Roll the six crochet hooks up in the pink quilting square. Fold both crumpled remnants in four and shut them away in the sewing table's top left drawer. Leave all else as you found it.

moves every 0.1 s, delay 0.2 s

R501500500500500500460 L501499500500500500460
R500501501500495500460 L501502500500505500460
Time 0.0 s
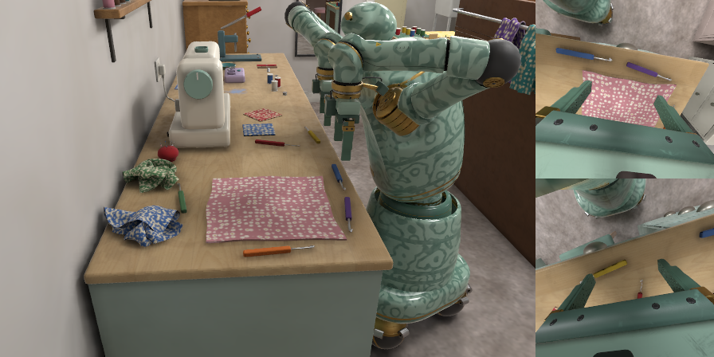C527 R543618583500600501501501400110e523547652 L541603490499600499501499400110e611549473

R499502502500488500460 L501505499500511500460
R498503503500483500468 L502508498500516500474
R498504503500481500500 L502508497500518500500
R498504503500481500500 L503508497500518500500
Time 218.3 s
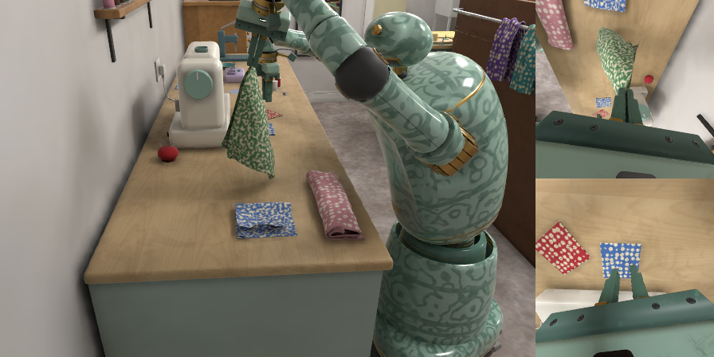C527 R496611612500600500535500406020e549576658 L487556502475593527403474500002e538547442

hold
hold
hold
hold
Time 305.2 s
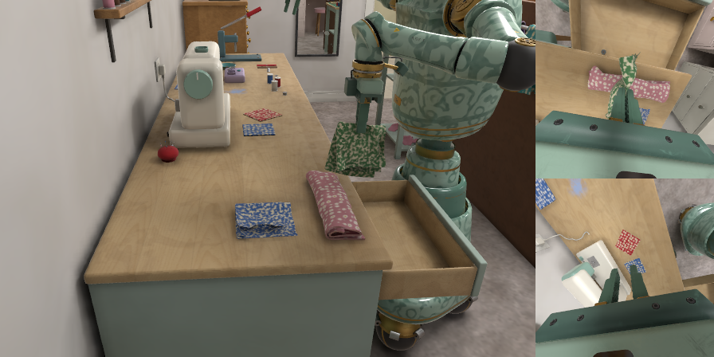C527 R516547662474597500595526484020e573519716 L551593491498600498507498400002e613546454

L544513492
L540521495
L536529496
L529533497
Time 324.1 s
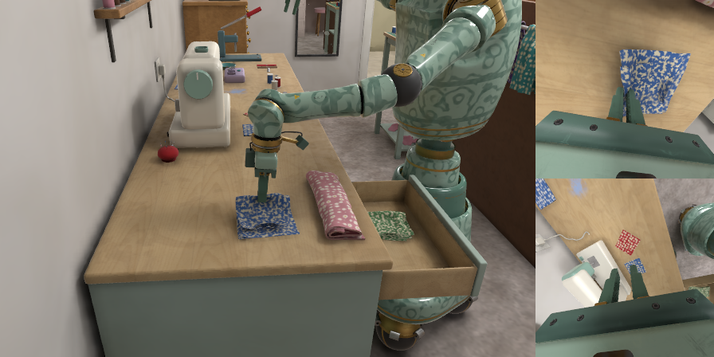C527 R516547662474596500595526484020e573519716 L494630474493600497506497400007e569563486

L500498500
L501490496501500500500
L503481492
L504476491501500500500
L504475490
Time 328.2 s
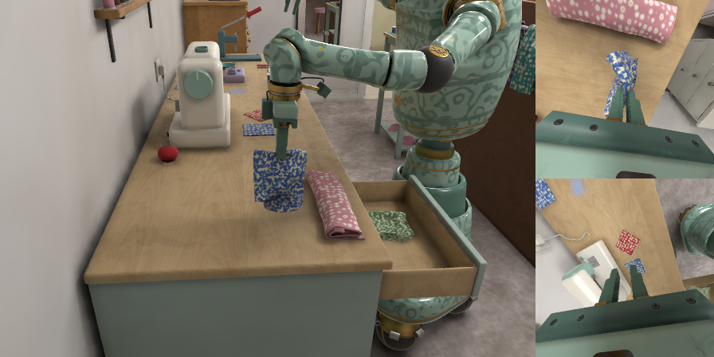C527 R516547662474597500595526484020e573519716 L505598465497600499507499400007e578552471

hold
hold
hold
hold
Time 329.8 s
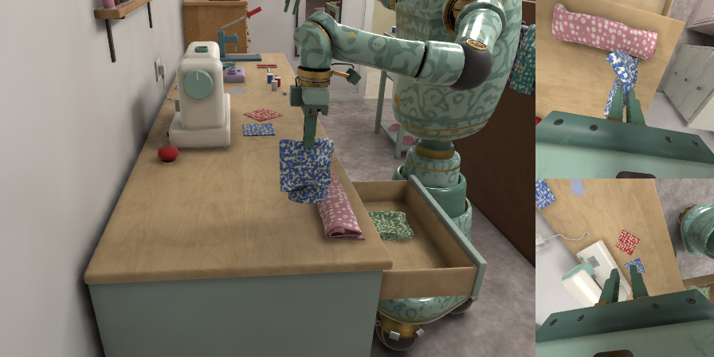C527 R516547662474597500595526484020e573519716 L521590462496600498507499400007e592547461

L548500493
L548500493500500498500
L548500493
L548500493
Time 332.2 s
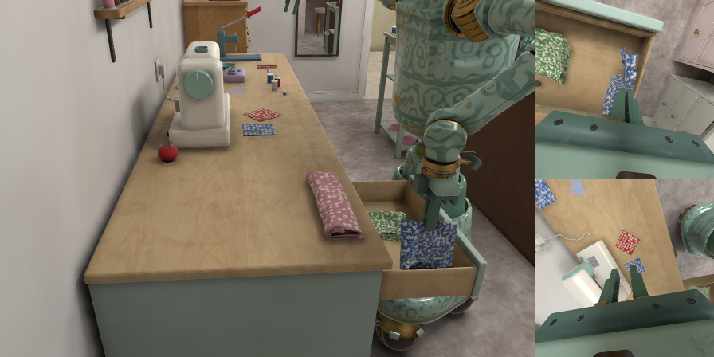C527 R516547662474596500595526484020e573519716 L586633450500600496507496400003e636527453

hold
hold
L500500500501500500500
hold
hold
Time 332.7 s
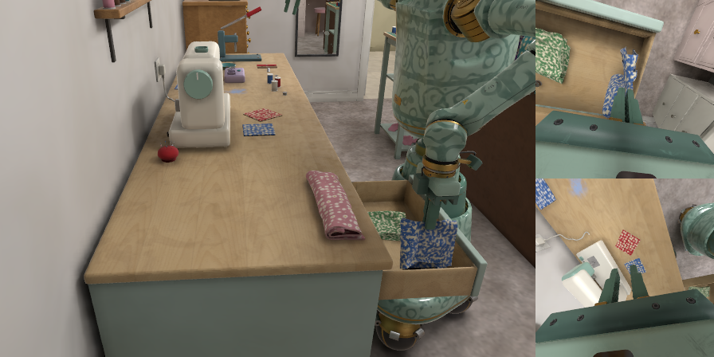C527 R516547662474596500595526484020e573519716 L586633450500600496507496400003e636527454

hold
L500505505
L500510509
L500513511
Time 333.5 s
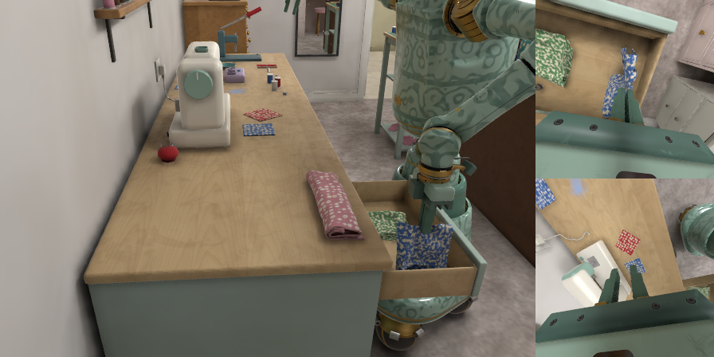C527 R516547662474596500595526484020e573519716 L585639454500600497507497400003e633530453

L499509514
L500509514500499500500
L500509514
L500510514
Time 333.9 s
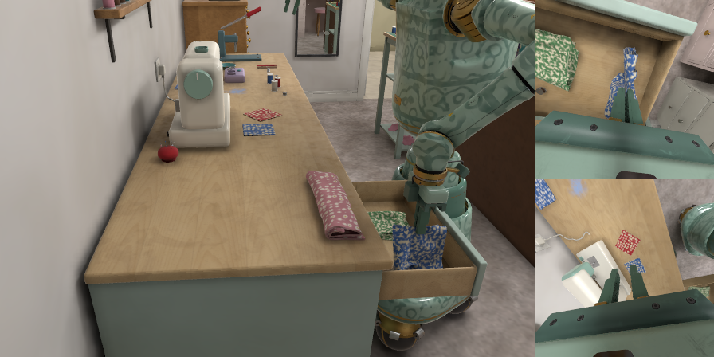C527 R516547662474596500595526484020e573519716 L585642459500600497507497400003e631533453

L499510513
L499511513
L499511513
L500511513
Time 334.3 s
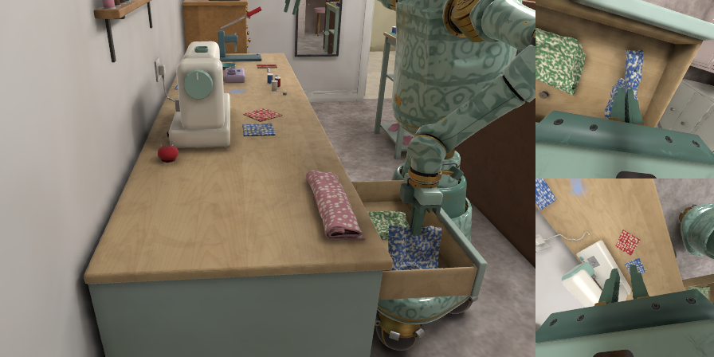C527 R516547662474596500595526484020e573519716 L584647465500600497508497400003e628536453

L500510512
L500506507
L500502503
L500500500
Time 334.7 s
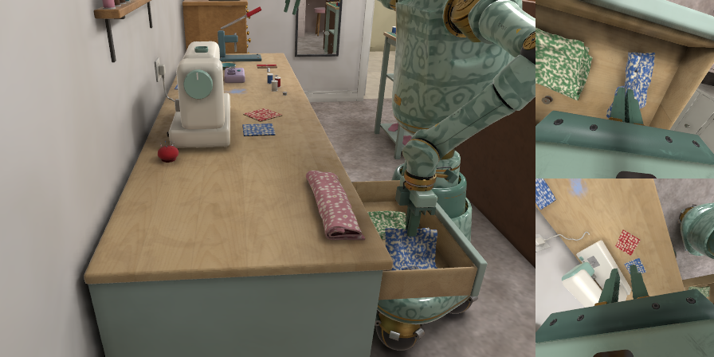C527 R516547662474597500595526484020e573519716 L584651470500600497508497400003e625540453

hold
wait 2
L500505505
L500510509
L500512512
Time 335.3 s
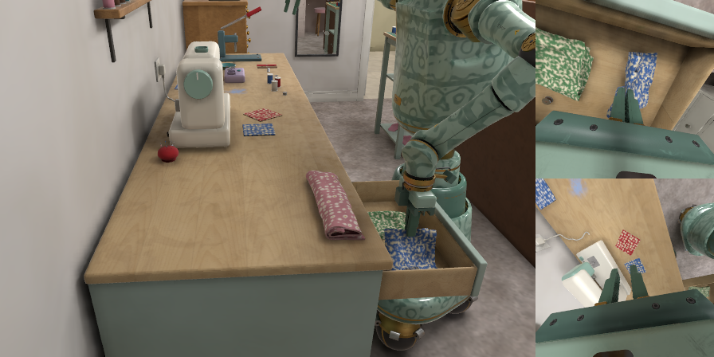C527 R516547662474596500595526484020e573519716 L584652471500600497508497400003e624541453

L500512512
L499512512
L499512511
L500512511
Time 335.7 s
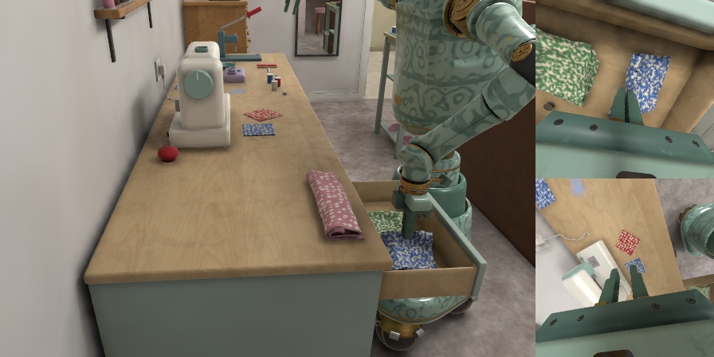C527 R516547662474597500595526484020e573519716 L584657475500600497508497400003e621545454

L500512510e489510503
L500511509
L499510507
L501510506
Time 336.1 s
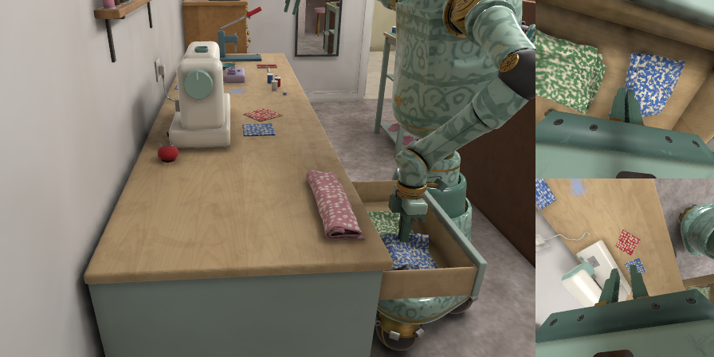C527 R516547662474596500595526484020e573519716 L583663480500600497508497400003e618550455

L500510506
L500506504
L500502502
hold
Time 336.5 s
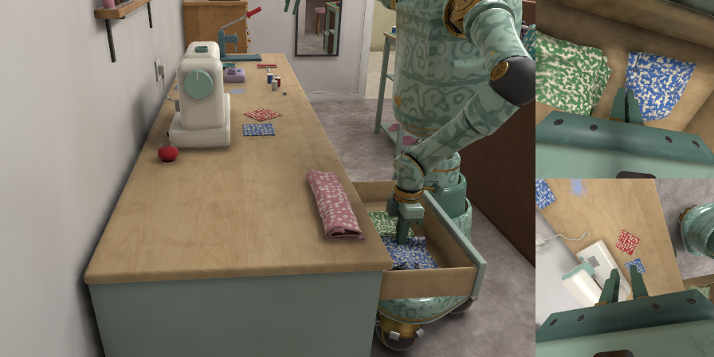C527 R516547662474596500595526484020e573519716 L583667482500600497508497400003e615554456

hold
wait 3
L501491495
L501481491
L500476490
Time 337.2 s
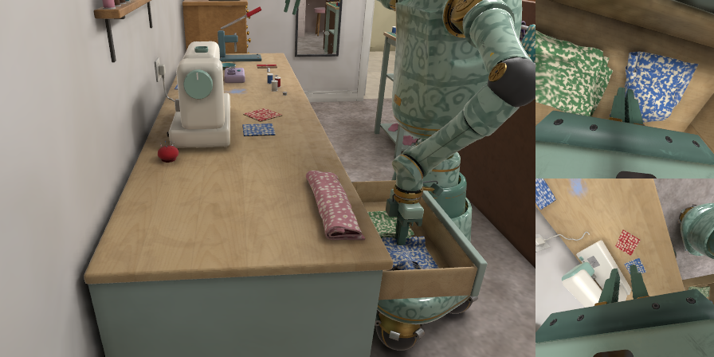C527 R516547662474597500595526484020e573519716 L583667483500600497508497400003e615554456

L500477490
L501477489
L501476488
L501474485
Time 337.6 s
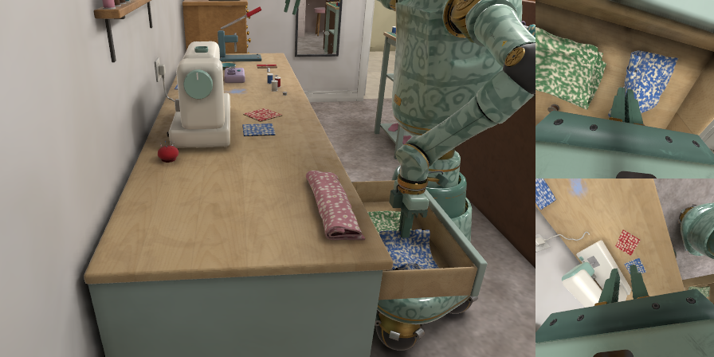C527 R516547662474596500595526484020e573519716 L583658478500600497508497400003e619547454

L502472482
L502471481
L502472481
L502472481
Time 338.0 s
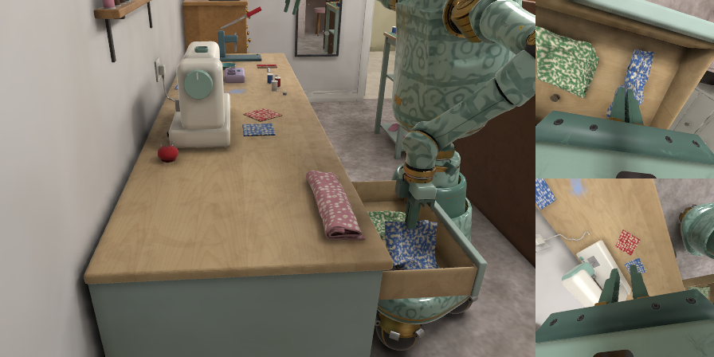C527 R516547662474597500595526484020e573519716 L584646472500600497508497400003e626539453

L502472481
L502471479
L503471478
L503471477
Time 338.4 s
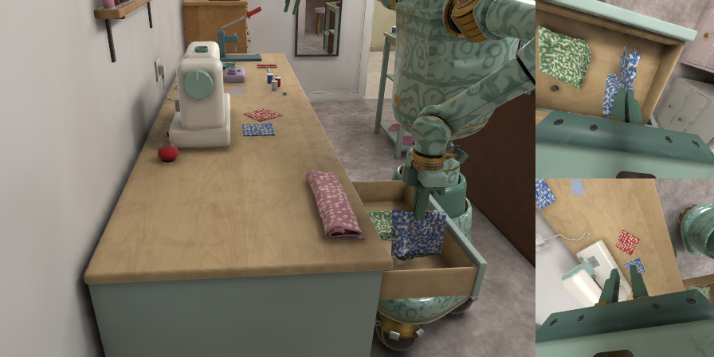C527 R516547662474597500595526484020e573519716 L585634464500600497508497400003e634530453

L503471475e519487505
L503472473
L503476471
L503485468
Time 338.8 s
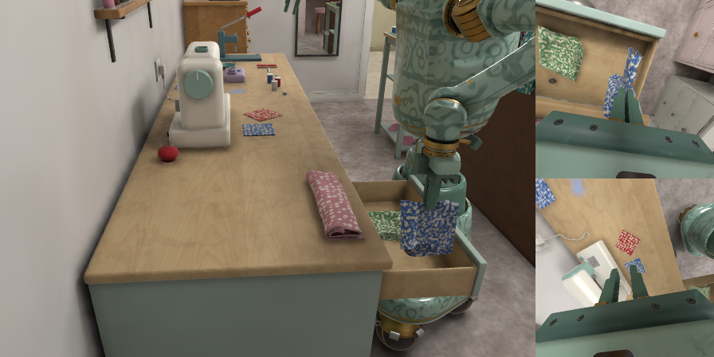C527 R516547662474597500595526484020e573519716 L586624455500600497508497400003e641523455

L503493467
L504497465499500500500
L504499466
L504500466
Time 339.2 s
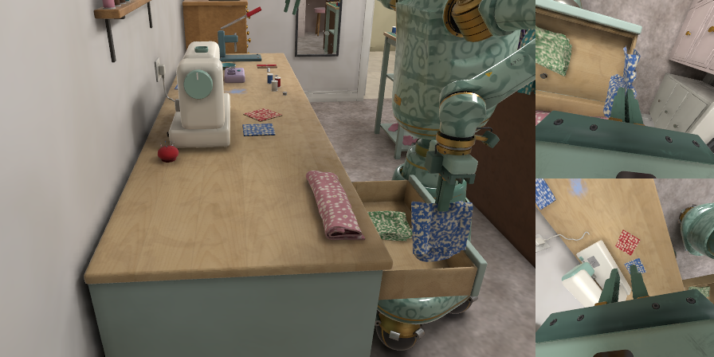C527 R516547662474597500595526484020e573519716 L587616441500600498508497400003e645520456

L504502466
L503508471
L503516477
L502523486
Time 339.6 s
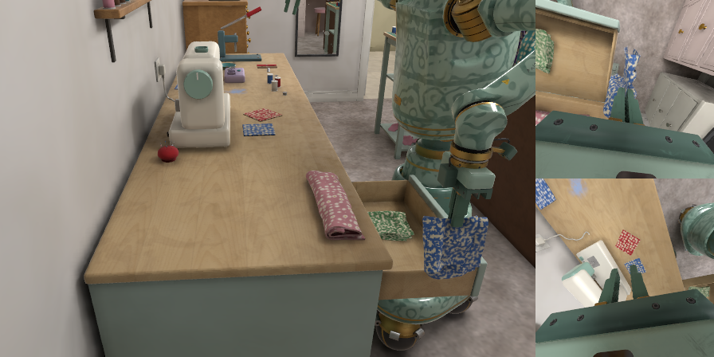C527 R516547662474596500595526484020e573519716 L589617428500600497508497400003e643522455

L501526494
L500528499
L500526500
L500516500
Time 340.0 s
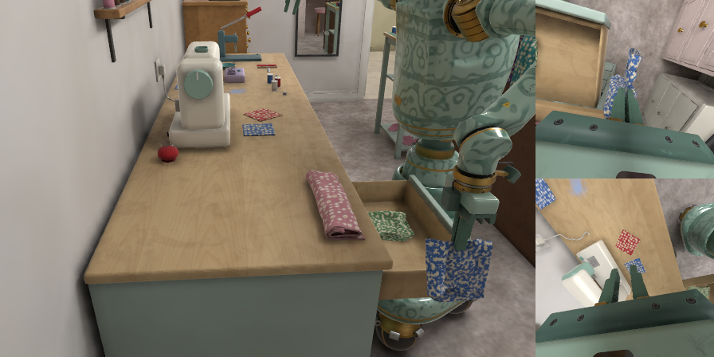C527 R516547662474596500595526484020e573519716 L590627422500600497508497400003e638527454

L501506500
hold
hold
hold
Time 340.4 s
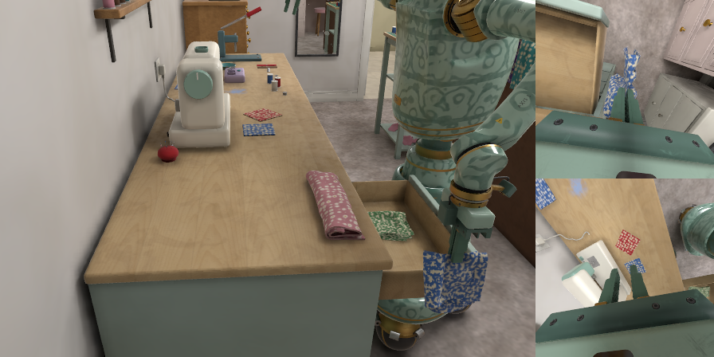C527 R516547662474596500595526484020e573519716 L590633422500600497508497400003e634530453

hold
hold
hold
hold
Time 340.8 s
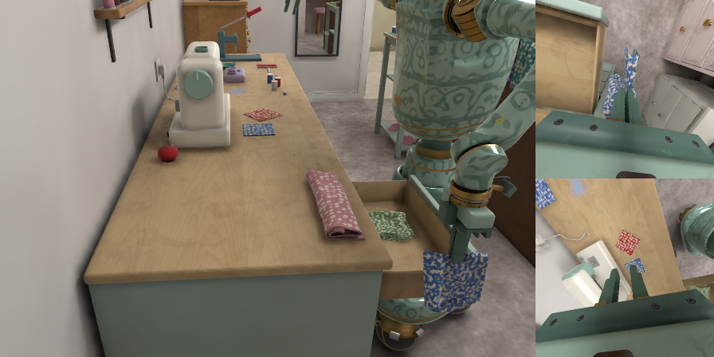C527 R516547662474596500595526484020e573519716 L590633422500600497508497400003e635530453

hold
hold
hold
hold
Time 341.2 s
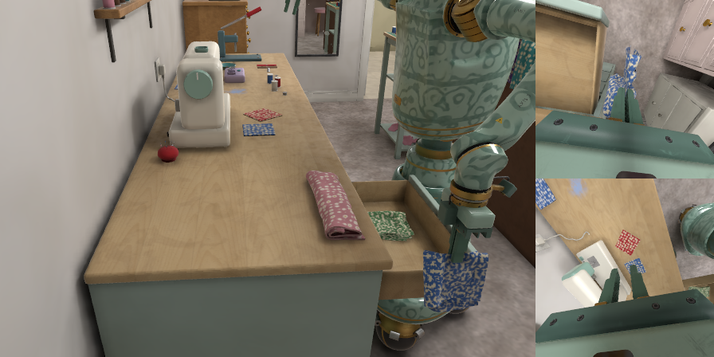C527 R516547662474596500595526484020e573519716 L590633422500600497508497400003e635530453

hold
hold
hold
hold
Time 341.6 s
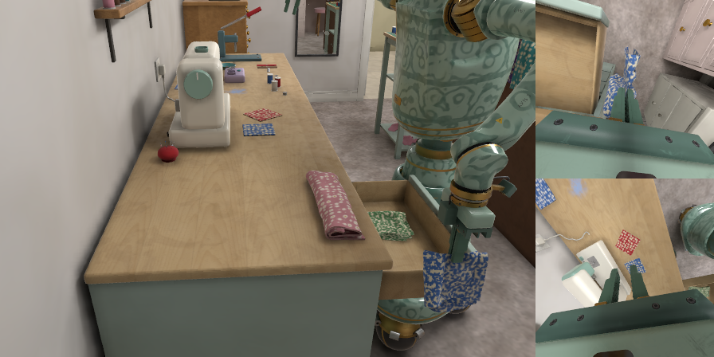C527 R516547662474596500595526484020e573519716 L590633422500600497508496400003e635530453

hold
L500505508
L499509517
L498512522
L498511522
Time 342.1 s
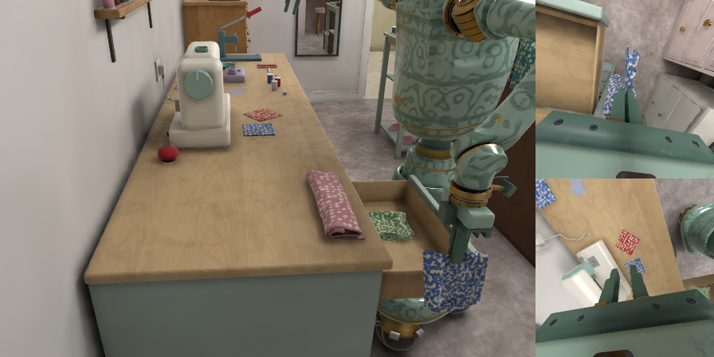C527 R516547662474596500595526484020e573519716 L590633422500600496508496400003e634530453

L499511521
L499509521
L498508521
L498507521501500500500
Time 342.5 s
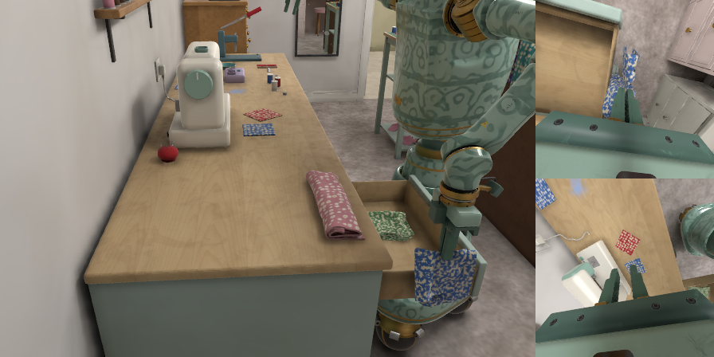C527 R516547662474597500595526484020e573519716 L589638431500600496508496400003e634531453

L498507521
L499507521
L499507520
L499508519
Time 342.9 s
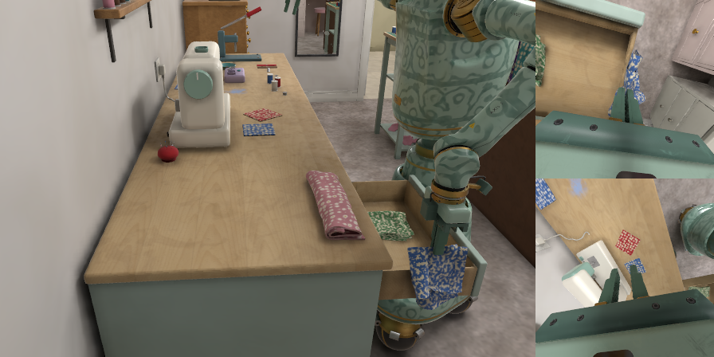C527 R516547662474596500595526484020e573519716 L588642440500600497508497400003e632531453

L498508519
L498508519
L498507518
L499507517
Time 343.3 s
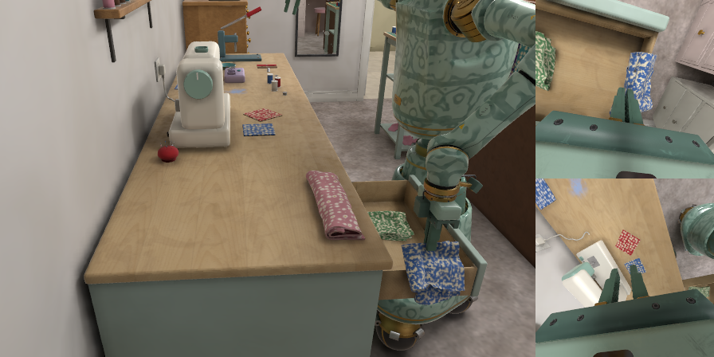C527 R516547662474596500595526484020e573519716 L587645448500600497508497400003e631533453

L499508518
L499508517
L499504511
hold
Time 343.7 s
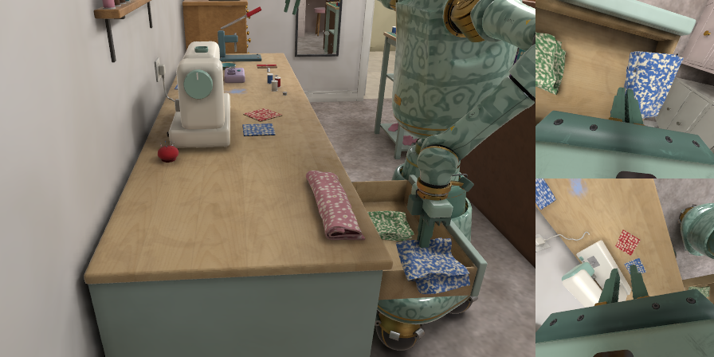C527 R516547662474596500595526484020e573519716 L586649455500600497508497400003e629536453

hold
hold
L500500500
hold
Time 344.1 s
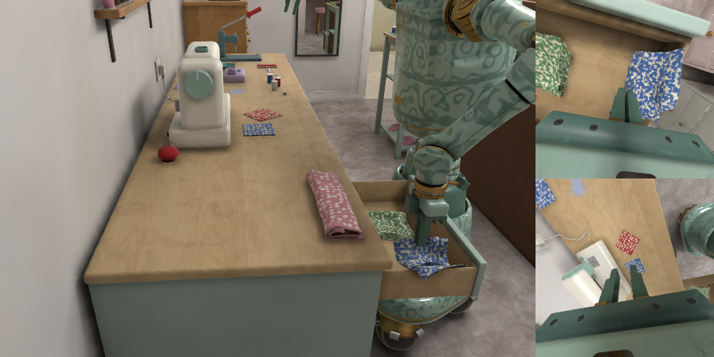C527 R516547662474596500595526484020e573519716 L586650458500600497508497400003e628537453

hold
hold
hold
hold
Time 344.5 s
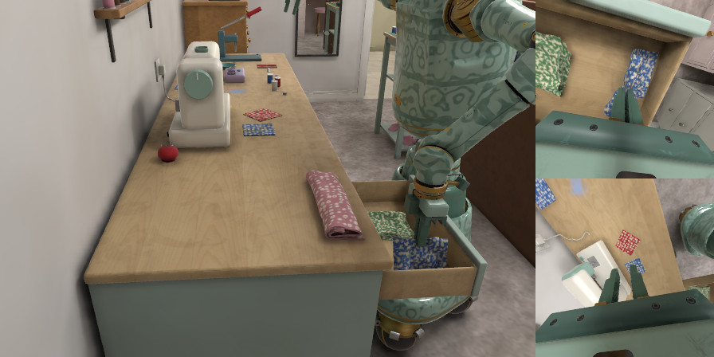C527 R516547662474596500595526484020e573519716 L586650458500600497508497400003e628537453

hold
L500503506
L500506512
L500508515
L499507515
L499507515
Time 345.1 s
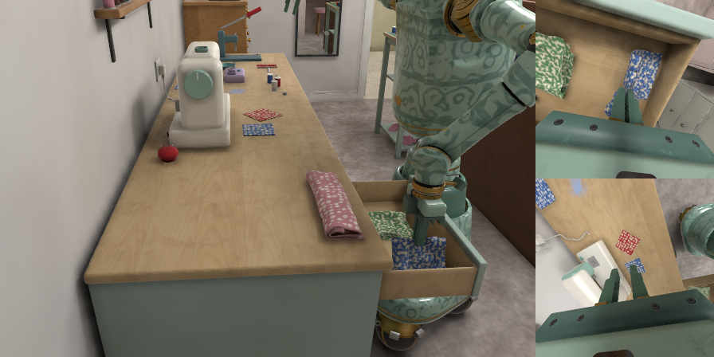C527 R516547662474596500595526484020e573519716 L586652461500600497508497400003e627538453

L499507514
L499508515
L499509514
L500509514
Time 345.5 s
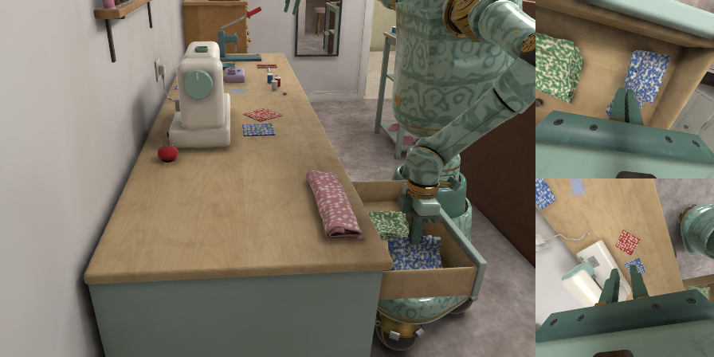C527 R516547662474596500595526484020e573519716 L585655467500600497508497400003e624541453

L500509513
L500510513
L499510513e489509502
L499510513
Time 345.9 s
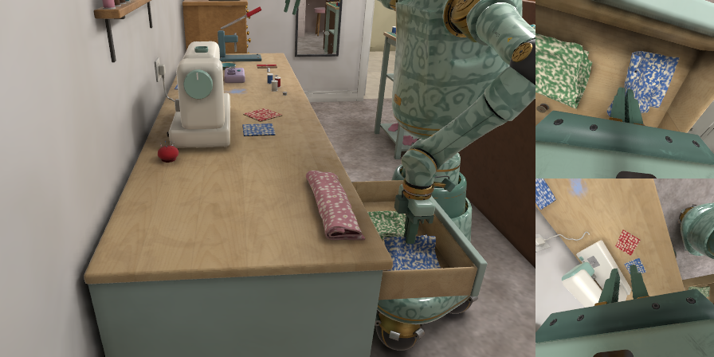C527 R516547662474596500595526484020e573519716 L585659473500600497508497400003e622545454

L499508512
L501506508
hold
hold
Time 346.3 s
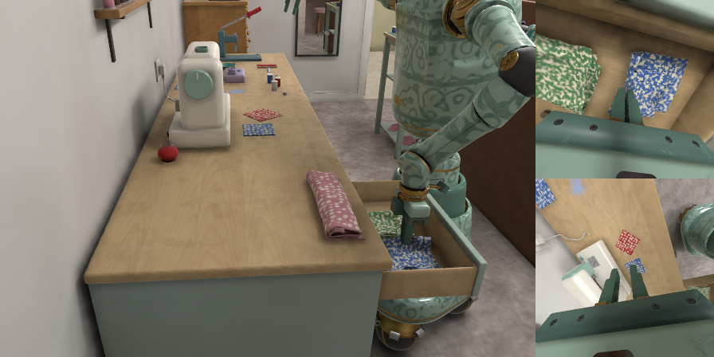C527 R516547662474597500595526484020e573519716 L584663478500600497508497400003e618549455

hold
L500503502
L500507504
L500510505
L500510505
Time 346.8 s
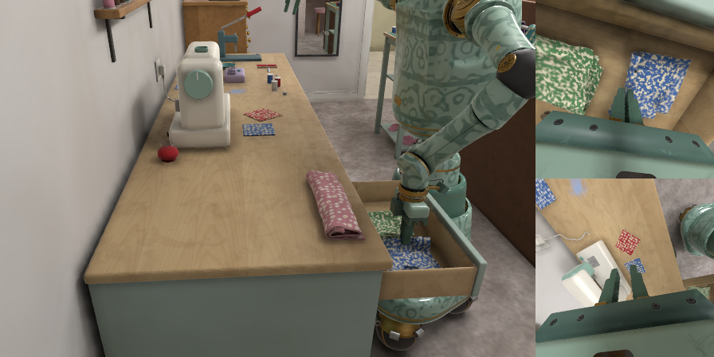C527 R516547662474596500595526484020e573519716 L584664478500600497508497400003e617550455

L500510505
L500509504
L500506503
hold
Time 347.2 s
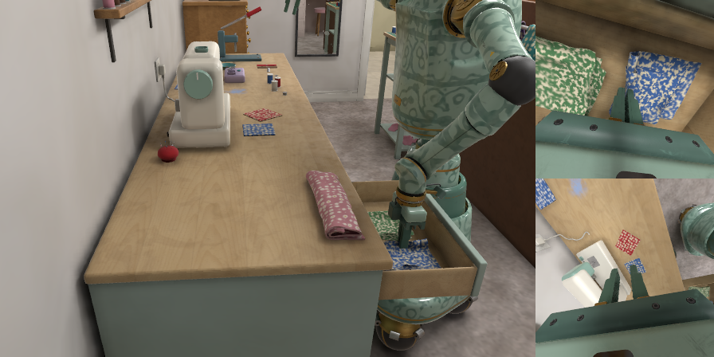C527 R516547662474596500595526484020e573519716 L584669481500600497508497400003e615554456

hold
hold
L500500500500500500521
hold
hold
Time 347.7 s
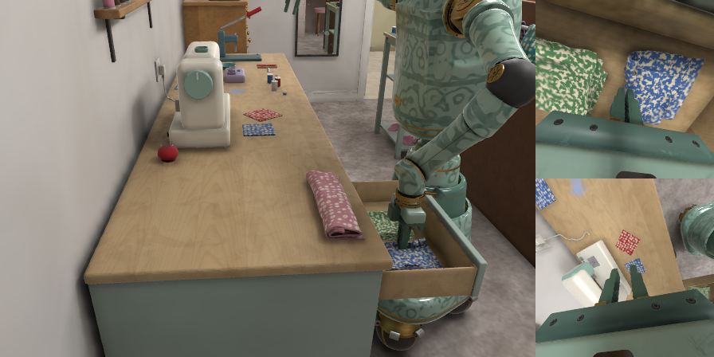C527 R516547662474596500595526484020e573519716 L584670481500600497508497400006e614555456

hold
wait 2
L500493501
L500486501
L501481498
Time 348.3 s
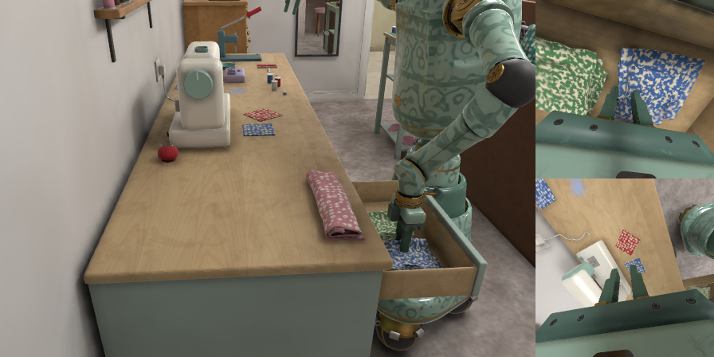C527 R516547662474596500595526484020e573519716 L584670481500600497508497400024e614555456

L501480494
L500479487
L500478480
L501478477
